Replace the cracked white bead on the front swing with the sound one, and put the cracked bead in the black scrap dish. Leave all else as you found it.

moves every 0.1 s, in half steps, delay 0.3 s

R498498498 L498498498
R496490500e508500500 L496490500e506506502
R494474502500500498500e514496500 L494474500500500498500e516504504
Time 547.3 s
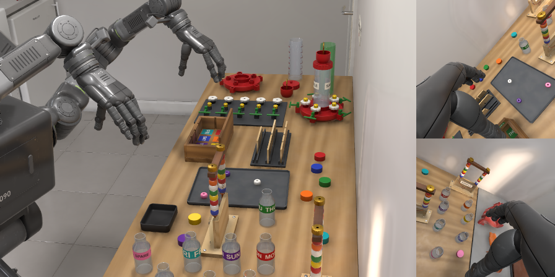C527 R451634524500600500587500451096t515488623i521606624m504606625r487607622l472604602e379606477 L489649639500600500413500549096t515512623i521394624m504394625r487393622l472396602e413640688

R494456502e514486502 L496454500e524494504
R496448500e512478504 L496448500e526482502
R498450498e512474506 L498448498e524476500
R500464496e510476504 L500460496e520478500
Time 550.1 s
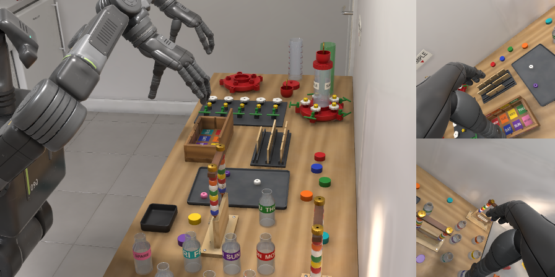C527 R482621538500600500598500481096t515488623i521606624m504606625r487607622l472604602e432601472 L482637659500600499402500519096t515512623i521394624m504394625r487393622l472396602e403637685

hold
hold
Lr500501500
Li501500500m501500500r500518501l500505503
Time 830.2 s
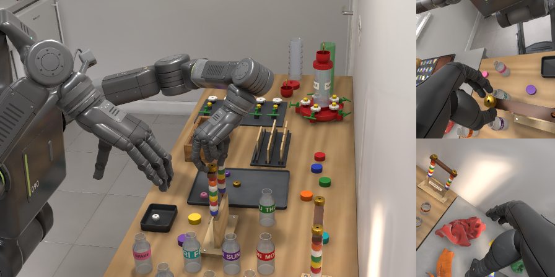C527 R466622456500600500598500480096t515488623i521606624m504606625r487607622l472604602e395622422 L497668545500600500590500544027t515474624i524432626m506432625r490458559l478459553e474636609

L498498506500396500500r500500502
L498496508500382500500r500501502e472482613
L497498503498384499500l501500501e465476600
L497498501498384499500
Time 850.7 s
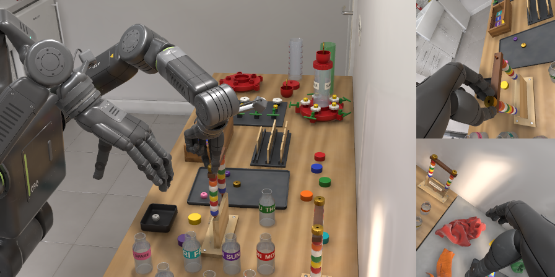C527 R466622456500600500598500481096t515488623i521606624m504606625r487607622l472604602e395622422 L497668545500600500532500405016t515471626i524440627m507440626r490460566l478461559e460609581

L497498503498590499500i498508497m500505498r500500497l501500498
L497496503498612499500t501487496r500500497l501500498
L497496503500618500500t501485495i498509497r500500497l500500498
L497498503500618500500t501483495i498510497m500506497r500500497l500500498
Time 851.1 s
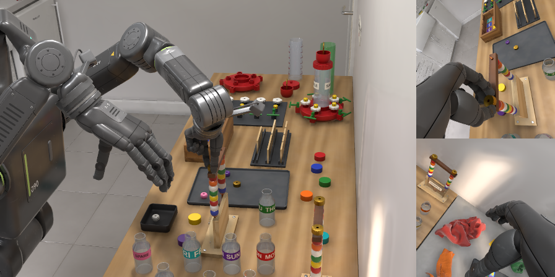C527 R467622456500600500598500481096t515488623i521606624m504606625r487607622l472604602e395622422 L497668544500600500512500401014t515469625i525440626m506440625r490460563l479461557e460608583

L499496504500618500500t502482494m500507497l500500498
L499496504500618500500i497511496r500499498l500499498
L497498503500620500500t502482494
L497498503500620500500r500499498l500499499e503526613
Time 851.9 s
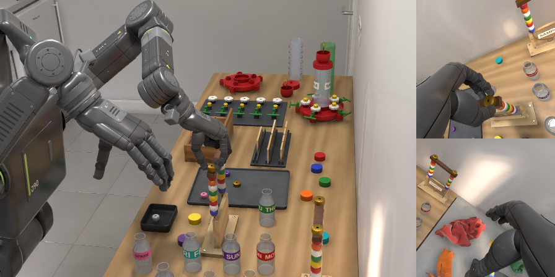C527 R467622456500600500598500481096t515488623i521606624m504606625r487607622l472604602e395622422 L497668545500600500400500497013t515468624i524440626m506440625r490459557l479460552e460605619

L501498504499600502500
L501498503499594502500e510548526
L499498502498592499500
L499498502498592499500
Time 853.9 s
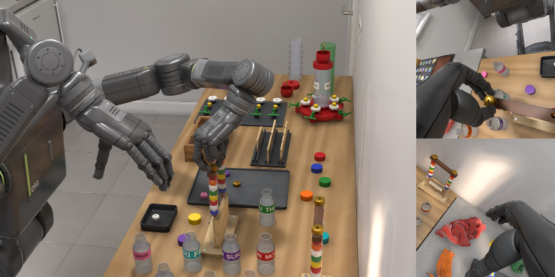C527 R466622456500600500598500481096t515488623i521606624m504606625r487607622l472604602e395622422 L497668545500600500590500543014t515468624i524440626m506440625r490457556l478458551e474636609

Lt500502500i500498500m500497500
Lt500505500i500493500m500494500r500501501l500501501
Lt500506499i500493499m500494500r500503503l501502503
Lt500503500r500502506l501502505
hold
L497498503500492500500r500500503
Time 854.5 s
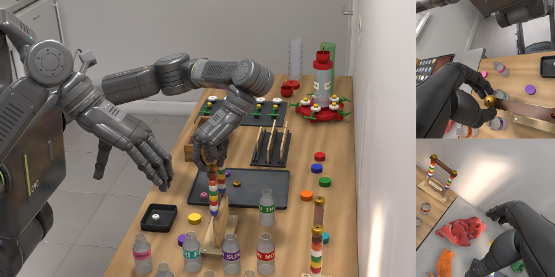C527 R466622456500600500598500480096t515488623i521606624m504606625r487607622l472604602e395622422 L497668545500600500590500543022t515473625i524436626m506435625r490458556l478459551e474636609

L499498504500454500500r500500502l500500502
L499498504500412500500i500501500r500500502e487496591
L498498506498386499500r500500502l500500502
L496496505498382499500r500500502
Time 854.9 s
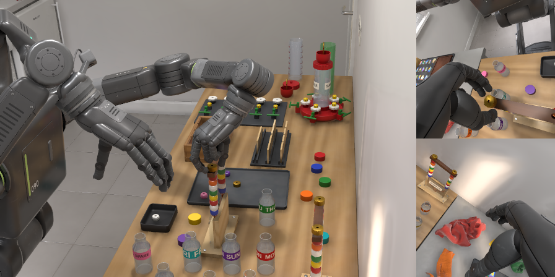C527 R467622456500600500598500481096t515488623i521606624m504606625r487607622l472604602e395622422 L497668545500600501589500545030t514476625i524431625m506431625r490460562l479461556e474636610

L497496503498384499500r500500502l501500502e463470593
L496496501498384499500r500500502e457448574
L496496499498394499500e457432549
L496500501498402499500
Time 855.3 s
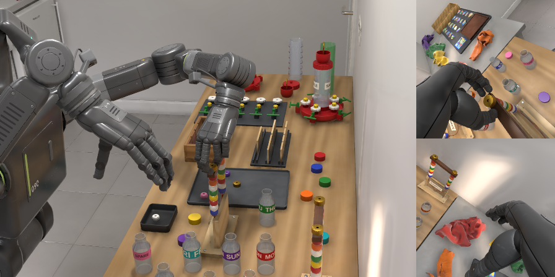C527 R467622457500600500598500481096t515488623i521606624m504606625r487607622l472604602e395622422 L497668545500600501540499592029t514476625i524431625m506431625r490460564l478461558e470635630

L497496501499406497500
L497496501498408499500
L498496499500410500500e475426467
L498498499500404500500
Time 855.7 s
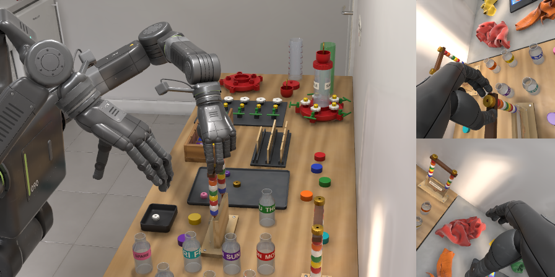C527 R466622456500600500598500480096t515488623i521606624m504606625r487607622l472604602e395622422 L497668545500600501466499594029t514476625i524432625m506431625r490460566l479461560e462623640

L498498499500396500500
L498498499500390500500e488438408
L498496499500384500500
L497496501501382498500e490458381
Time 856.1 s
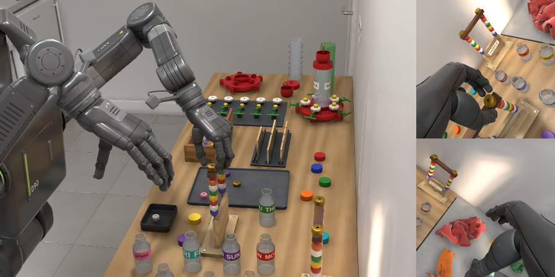C527 R467622457500600500598500481096t515488623i521606624m504606625r487607622l472604602e395622422 L497668545499600501416499555029t514476625i524432625m506431625r490460566l479461560e457609635

L497498501500382500500
L497498501500380500500
L497500501499380502500
L497500501499380502500
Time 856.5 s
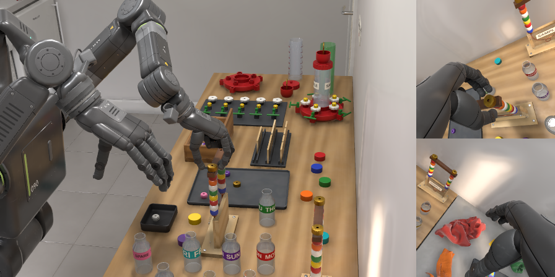C527 R466622456500600500598500481096t515488623i521606624m504606625r487607622l472604602e395622422 L497668545499600500401499489029t514476625i524432625m506431625r490460566l479461560e455598615

L497500501499380502500
L497500501500382500500e524552432
L497500501502382501500
L499500504502408501500e509534454
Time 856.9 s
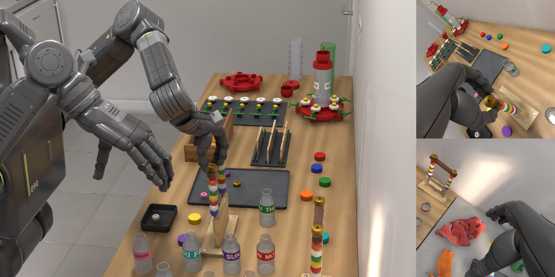C527 R467622456500600500598500481096t515488623i521606624m504606625r487607622l472604602e395622422 L497668545500600499450499413029t514476625i524432625m506431625r490460566l479461560e456600594

L499498504500452500500
hold
hold
hold
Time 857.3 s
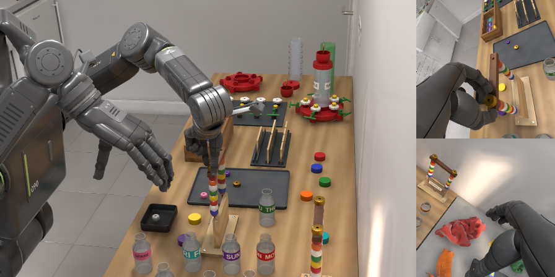C527 R467622456500600500598500480096t515488623i521606624m504606625r487607622l472604602e395622422 L497668545500600500527500404029t514476625i524432625m506431625r490460566l479461560e460609582

Lt500495500i500502500m500503500
L502500501t500493500i500504500m500505500
Li500505500m500505500
Lt500494500i500505500m500505500
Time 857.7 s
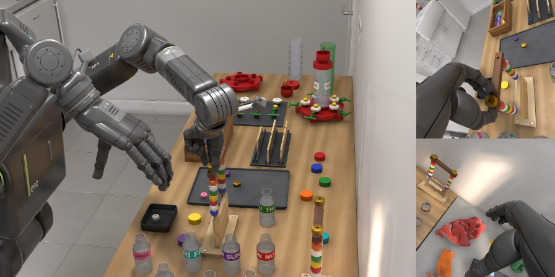C527 R466622456500600500598500481096t515488623i521606624m504606625r487607622l472604602e395622422 L497668545500600500532500405029t514476625i524432625m506431625r490460566l479461560e460609582

Lt500494500i500505500m500505500
Lt500498499i500501500m500501499
Lt501492497i499503499m500503498r500500499l500500499
Lt501486495i499505498m500506497r500500497l500500497
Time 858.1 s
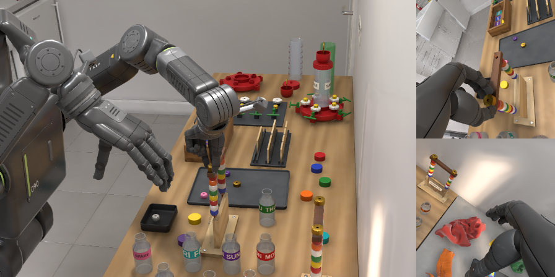C527 R467622456500600500598500481096t515488623i521606624m504606625r487607622l472604602e395622422 L497668544500600500532500405019t515469625i524436625m506436626r490460566l479461560e460609581

L499498504500506500500t502482494i499508497m499508497
L497498503500542500500r500500497l501500497e504496520
L497498503500582500500m499508497r500500497l501499497
L497496503500604500500i498508498m500508497
L497496503500608500500r500500497l500500498
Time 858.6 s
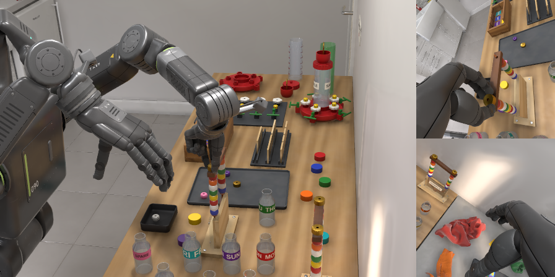C527 R467622456500600500598500481096t515488623i521606624m504606625r487607622l472604602e395622422 L497668544500600500531500405014t515467624i524437625m506437625r490460564l479461557e460609582

L497498503500606500500t501484495r500499497l500500498
L497498503500606500500
L499498504500606500500
L499498504499606502500r500499498l500499498
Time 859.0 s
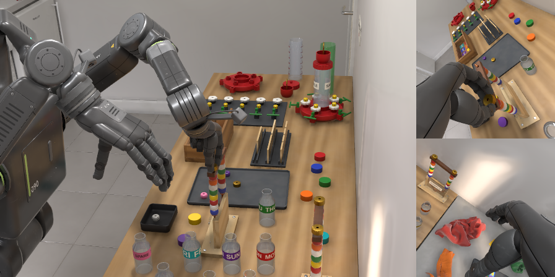C527 R466622456500600500598500481096t515488623i521606624m504606625r487607622l472604602e395622422 L497668545500600500468500405014t515466624i524437625m506438625r490460560l479460554e459604591

L497498503499606502500
L497498503498606499500e502524604
L497498503498608499500t500484495i499509497r499499499l500499499
L497496503500608500500
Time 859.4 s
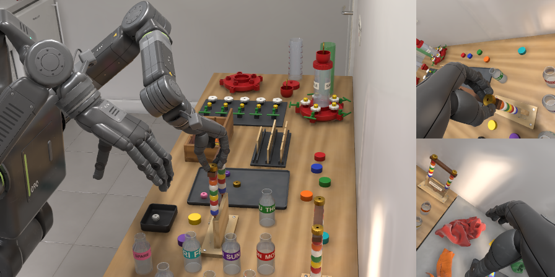C527 R466622456500600500598500481096t515488623i521606624m504606625r487607622l472604602e395622422 L497668545499600500411500454014t515466624i524437625m506438625r490459558l479460552e459603609

L499496504500604500500e502554583
L499496502500602500500
L499496502500600500500
L499496502498596499500
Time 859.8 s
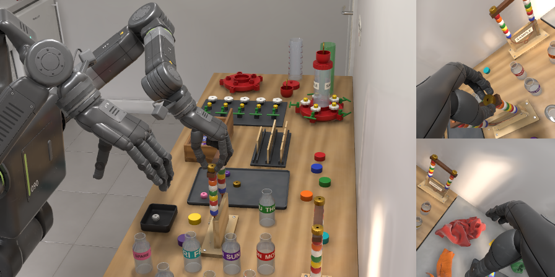C527 R466622456500600500598500481096t515488623i521606624m504606625r487607622l472604602e395622422 L496668545499600501404499527014t515467624i524438625m506438625r490458556l478458551e460610630

L499496502498596499500e531596514
L499496502500600500500
L499498502500582500500
L498496499498544499500
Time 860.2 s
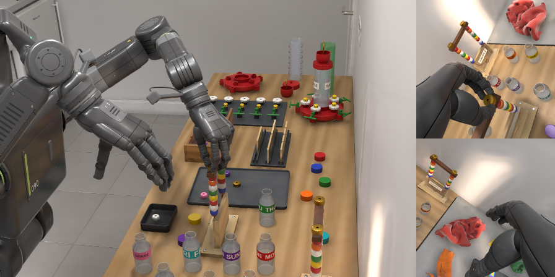C527 R467622456500600500598500480096t515488623i521606624m504606625r487607622l472604602e395622422 L497668545500600501437499578014t515467624i524438625m506438625r490458556l478458551e462622640

hold
hold
Lt498483494m500506497r500499500
hold
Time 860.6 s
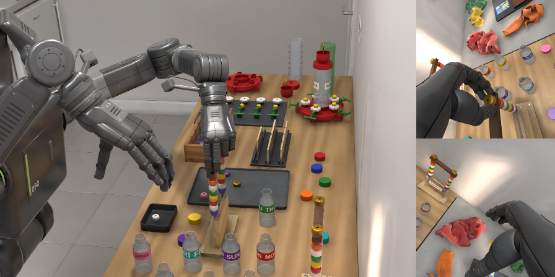C527 R467622456500600500598500481096t515488623i521606624m504606625r487607622l472604602e395622422 L497668545500600500493500600014t516467625i524438625m506439625r490458556l478458551e467635638

hold
hold
L497494501
hold
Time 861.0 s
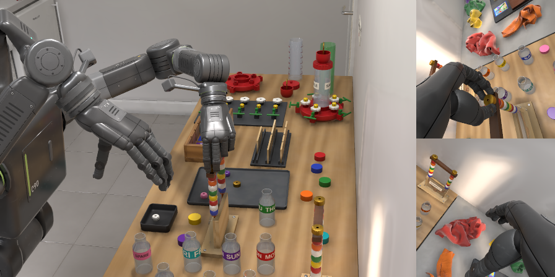C527 R466622456500600500598500481096t515488623i521606624m504606625r487607622l472604602e395622422 L497668545500600500493500600014t516467625i524438625m506439625r490457556l478458551e467635638

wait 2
Lt499492498i499504499m500503499
Lt500499500i500501500m500501500
Lt500501500i500499500m500499500
Lt500501500i500498500m500498500
Lt499501500i500497500m500497500
Lt500502500i500497500m500497500
Lt499507499i500495500m500495500r500501502l500501503
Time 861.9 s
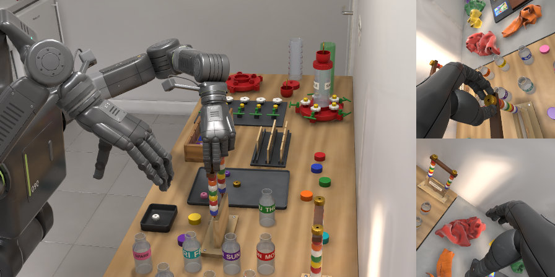C527 R467622456500600500598500481096t515488623i521606624m504606625r487607622l472604602e395622422 L497668545500600500493500600016t516468625i524437625m506438625r490457556l478458551e467635638

Lt499506499i500497500r500502506
Lt499504500r500501505l501502506
Lt500501500m501499500l500501504
L497486501i499500500r500500502l500500503
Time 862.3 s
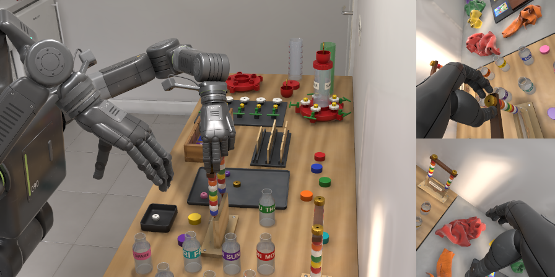C527 R466622456500600500598500481096t515488623i521606624m504606625r487607622l472604602e395622422 L497668545500600500494500600024t516472625i524433625m506434625r490457557l478459551e467635638

L499462502t500499500r500500502l500500502
L517458514r500500502
L548476534r500500502
L566506555l501500501
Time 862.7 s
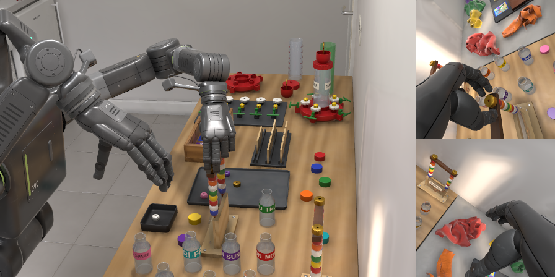C527 R467622456500600500598500480096t515488623i521606624m504606625r487607622l472604602e395622422 L497668545500600500494500600030t515476625i524431625m506431625r490459562l478460556e467635638

L568530570
L551544582500488500500r500501501e484522543
L534552589501466498500l500501501
L516554592501448498500r500501501
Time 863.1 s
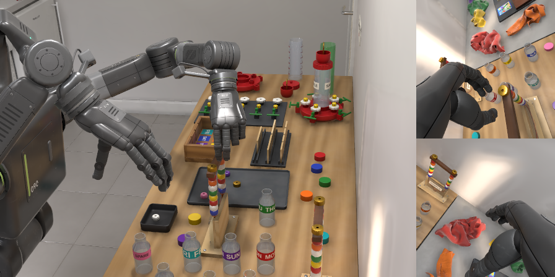C527 R466622456500600500598500481096t515488623i521606624m504606625r487607622l472604602e395622422 L505663551500600500494500600029t515475625i523431625m507431625r490459564l478460558e467635638

L506558592500440500500
L502558591500440500500
L502560591500442500500
L500560590500444500500
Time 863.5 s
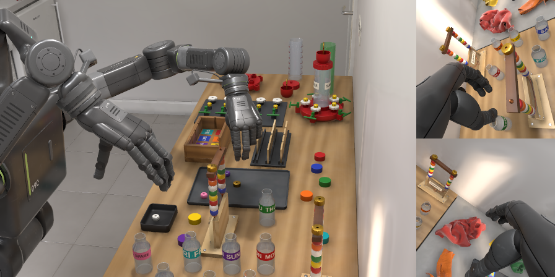C527 R467622456500600500598500481096t515488623i521606624m504606625r487607622l472604602e395622422 L513672566500600500479500598029t515475625i523431625m507431625r490460565l478461559e461640650

L497560592500446500500e442514555
L495560593500446500500
L496558591500446500500
L498558590502446501500
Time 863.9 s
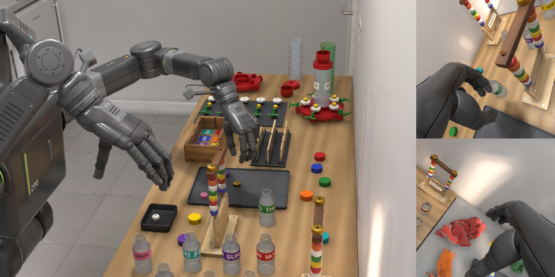C527 R467622457500600500598500481096t515488623i521606624m504606625r487607622l472604602e395622422 L514686586500600500437500578029t515475625i523431625m507431625r490460566l478461560e449645665

L498558590502446501500
L498562583500450500500
L497568566500460500500
L498566544500472500500
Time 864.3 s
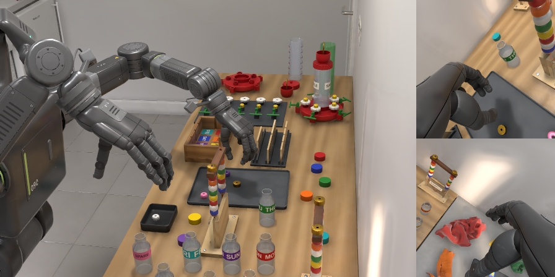C527 R466622457500600500598500481096t515488623i521606624m504606625r487607622l472604602e395622422 L513698605500600500413500549029t515475625i523431625m507431625r490460566l478461560e438648674

L500556521
L500536506
L498518499
hold
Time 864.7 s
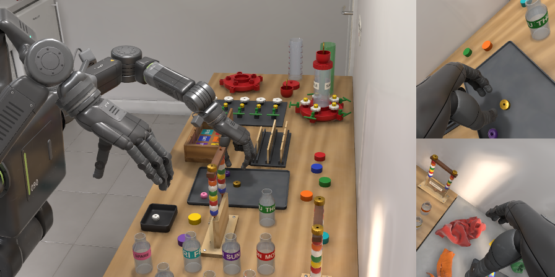C527 R466622457500600500598500481096t515488623i521606624m504606625r487607622l472604602e395622422 L513712619499600500402499521029t515475625i523431625m507431625r490460566l478461560e432652678

L498498499
hold
L499498497
L497508491
